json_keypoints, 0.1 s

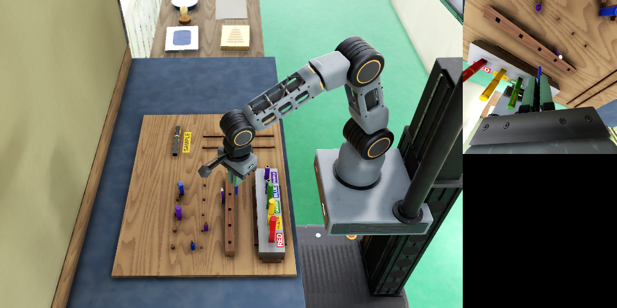R 457 165 168, 1 0 -100, 71 -71 1, 6. Base. Camera 466 934 1088, 0 -68 -73, -100 0 -1
{"arm": {"points": [456.0, 165.1, 288.2, 447.7, 173.9, 168.1, 466.1, 155.6, 168.3]}, "base": [0.0, 0.0, 0.000]}

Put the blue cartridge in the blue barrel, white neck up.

{"arm": {"points": [414.4, 145.6, 311.9, 403.3, 151.8, 191.9, 425.3, 139.0, 191.9]}}
